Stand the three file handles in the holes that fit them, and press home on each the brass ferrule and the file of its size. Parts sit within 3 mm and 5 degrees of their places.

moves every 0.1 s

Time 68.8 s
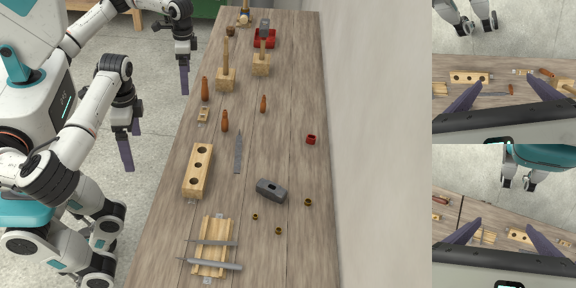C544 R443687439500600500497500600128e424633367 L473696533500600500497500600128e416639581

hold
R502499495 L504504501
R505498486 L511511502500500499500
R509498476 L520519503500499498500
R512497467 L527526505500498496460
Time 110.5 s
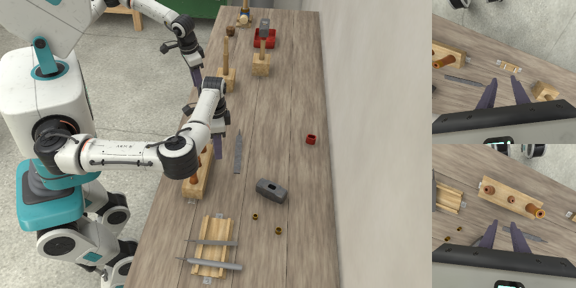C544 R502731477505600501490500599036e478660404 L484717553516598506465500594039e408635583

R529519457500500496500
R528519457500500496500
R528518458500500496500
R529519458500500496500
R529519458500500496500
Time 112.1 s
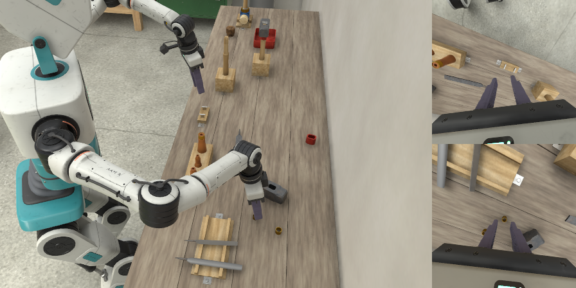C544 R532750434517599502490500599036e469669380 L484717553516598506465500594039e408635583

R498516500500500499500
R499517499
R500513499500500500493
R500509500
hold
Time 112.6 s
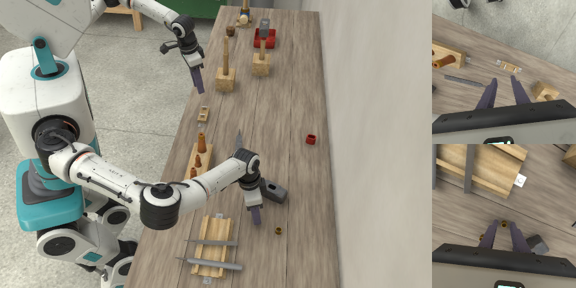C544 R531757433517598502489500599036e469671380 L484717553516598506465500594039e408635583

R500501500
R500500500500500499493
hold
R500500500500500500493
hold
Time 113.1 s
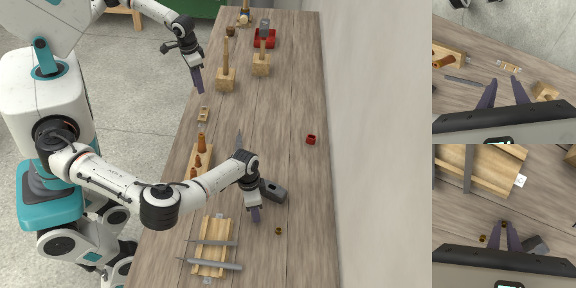C544 R531757433518598502489500599015e469671380 L484717553516598506465500594039e408635583

R500500500500500500494
hold
hold
R500490501
R498479503
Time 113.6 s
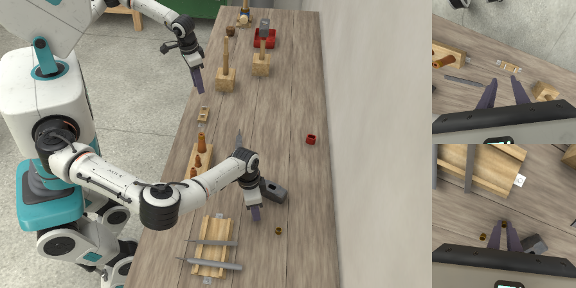C544 R531754434518598502489500599014e469671380 L484717553516598506465500594039e408635583

R489473512500500502500
R480473523500500505500
R473475532499500508500
R468478536499500511500
R465480538499500513500e513490527
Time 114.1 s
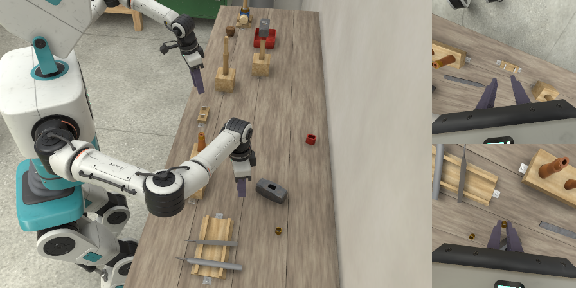C544 R518741449505600501490500599014e472666385 L484717553516598506465500594039e408635583

R465481539499500514500e513491530
R465482539498500513500e512493532
R465483539499500513500e510495531
R465483539499500513500e509494534
R466484538499500512500e507497532
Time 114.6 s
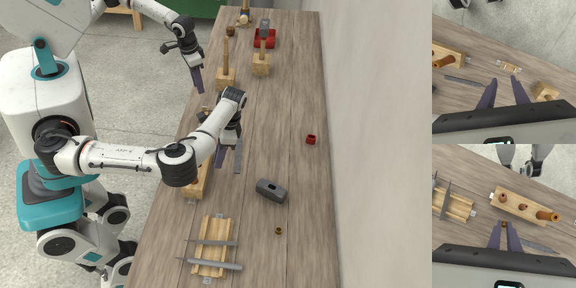C544 R498731470480598497490501599014e478662403 L484717553516598506465500594039e408635583

R470486534499500509500e505498528
R476490528500500506500
R484498519
R492504510
R497504504
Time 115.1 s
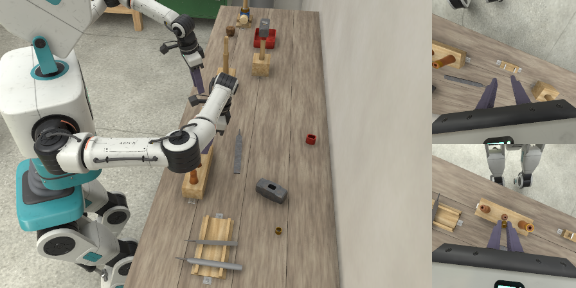C544 R489729481473596497490500599014e479662413 L484717553516598506465500594039e408635583

hold
hold
R500500500
R499501500500500501500
R494507500
R489512499
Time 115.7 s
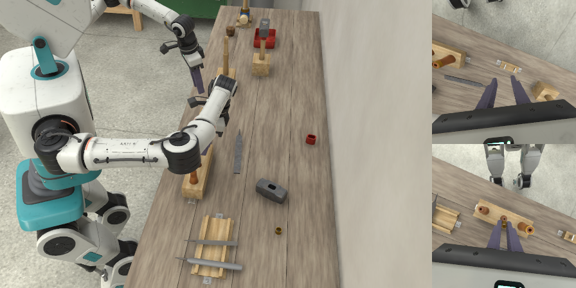C544 R487731481473596497489500599014e479663413 L484717553516598506465500594039e408635583

R492511499
R497506500
R500504500
R500503500
R499502500
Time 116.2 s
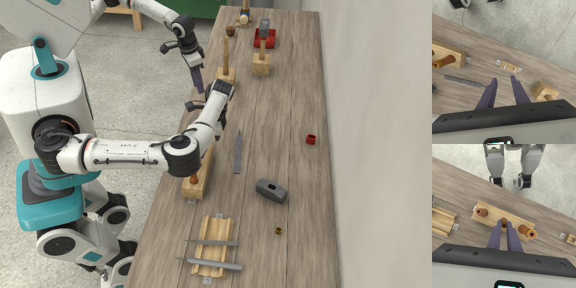C544 R485734481473596497490500599014e479664412 L484717553516598506465500594039e408635583

R498500500
R497500499500500498500
R496500500500500495500
R498500500501500490500
R499501500502500485500
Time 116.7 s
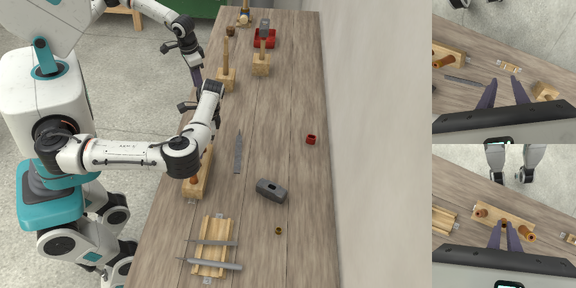C544 R484734481484599498490500599015e479663410 L484717553516598506465500594039e408635583

R499501499502500482500
R500501500501500482500
R501501500501500483500e498489496
R501501500502500484500
R501501500502500490500
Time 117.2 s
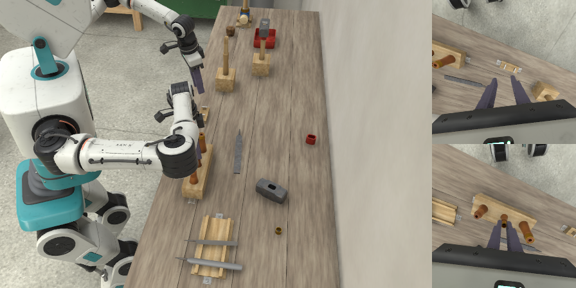C544 R484735481516599502489500599014e478658405 L484717553516598506465500594039e408635583

R500500500
hold
hold
R500503500
R501506500500500499510
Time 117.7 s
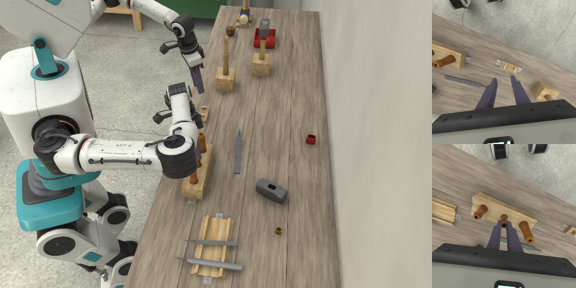C544 R484736481517598502490500599014e478658405 L484717553516598506465500594039e408635583

R501505500500500499508
hold
hold
R500499500500500501500
R499493500499500503500
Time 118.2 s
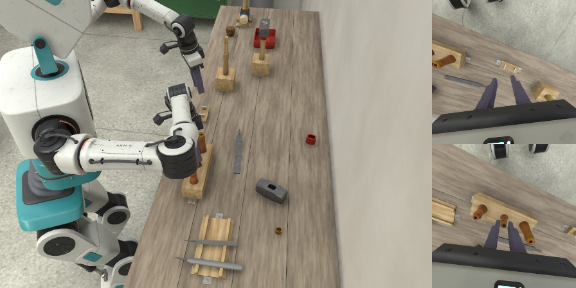C544 R484736481517599502490500599022e478658405 L484717553516598506465500594039e408635583

R499488500499500505500
R500489501500500506500
R500494500500500506484
R499498500499500506500
R499501500499500505500
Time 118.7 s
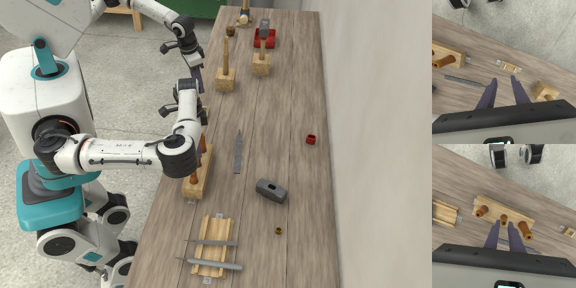C544 R484732481506600500490500599020e478658406 L484717553516598506465500594039e408635583

R500504500500500505500
R499505499500500506500
R500508499
R500510500
R500512500
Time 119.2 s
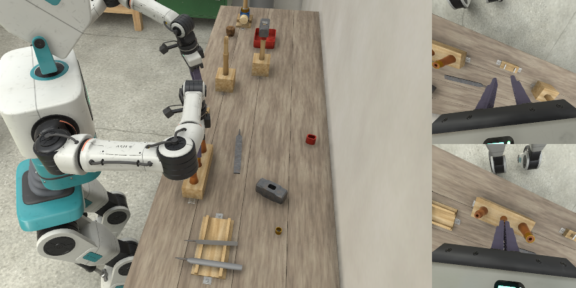C544 R484734481500600501490499599003e478660406 L484717553517598506465500594039e408635583

R500516500
R500519499
R500522499
hold
hold
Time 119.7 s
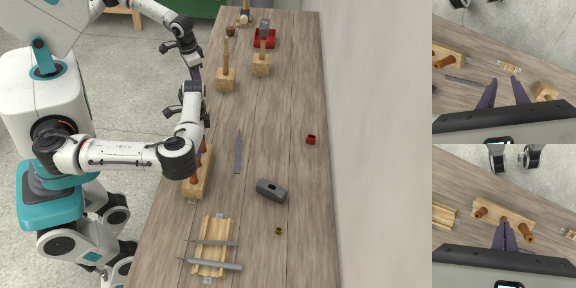C544 R484734481501600501490499599003e478660406 L483717553517598506465500594039e408635583

R505504494
R513490488500501500536
R527490476501504497500
R536498466501506495500e492497471
R544509458500509493500e491501471
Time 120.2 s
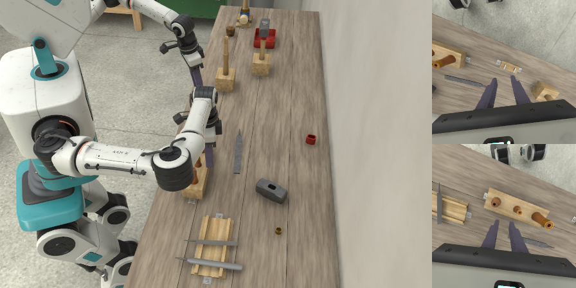C544 R497733469505600501496499600038e476659397 L484717553516598506465500594039e408635583

R549514456499512492500e490505471
R550516454499514491500e490506474
R549516454499514490500
R548515454498513491500
R549515454497513491500
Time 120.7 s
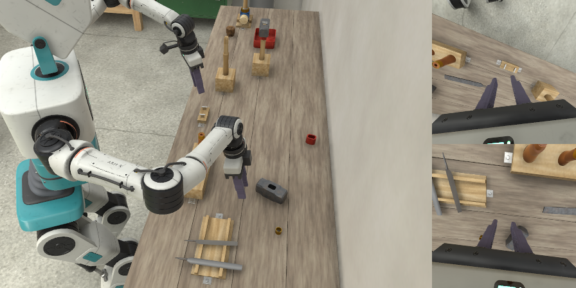C544 R524741444520598495522500598039e471663385 L484717553516598506465500594039e408635583

R549516454497514491500
R547516454497513491500
R541514460498510493500
R534511468498507495500
R525507478499504496500
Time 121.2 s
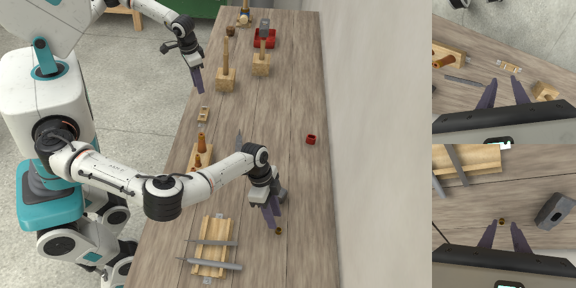C544 R546749422530595486540501592039e471668383 L484717553516598506465500594039e408635583

R516505486
R508502493
hold
hold
R500500501
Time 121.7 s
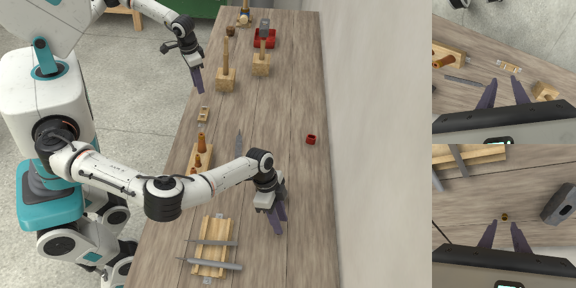C544 R549750420531594487540500592039e471669383 L484717553516598506465500594039e408635583

R500502500499500500500
R500508500
R500515500
R500516500500501500500
R499513500500501500493
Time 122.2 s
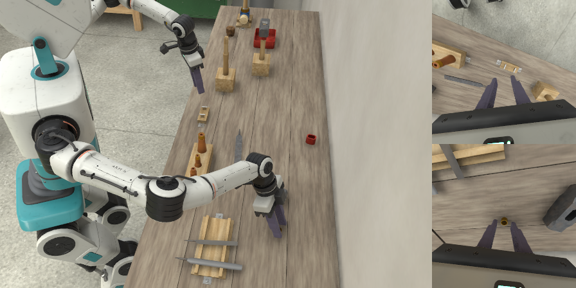C544 R549755420531594486541501591039e471671385 L484717553516598506465500594039e408635583

R500508500
R500505500
R500502500500500500493
R500500500500500499493
R500499500500500499493
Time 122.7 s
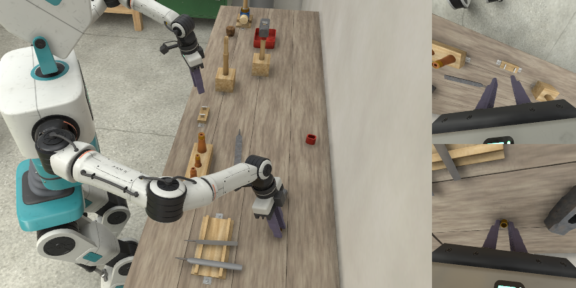C544 R549757420532594486541500591021e471672385 L484717553516598506465500594039e408635583

R500500500500500500493
R500500500500500500493
hold
hold
R500500500500500501493
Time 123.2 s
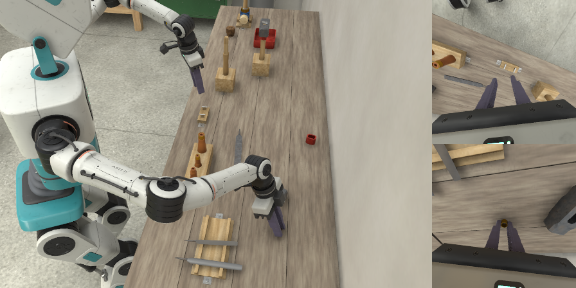C544 R549757420531594486541500591018e471672385 L484717553516598506465500594039e408635583

R500500500500500501504
R500500500500500500500
R500499500
R499490500e500491498
R496480502e499487496
